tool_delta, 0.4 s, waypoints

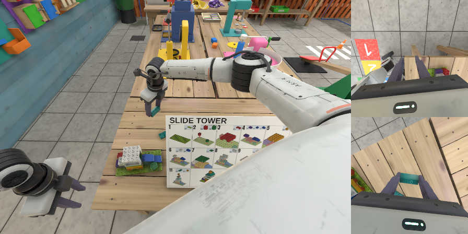R -113 530 491, -17 98 13, 57 -1 82, 63. L -325 534 98, 0 100 0, -13 0 99, 40. Base. Head -29 50. Camera 611, 0 77 64, 100 0 0

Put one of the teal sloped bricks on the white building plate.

R468353437511499451490 L500500500 B500500500
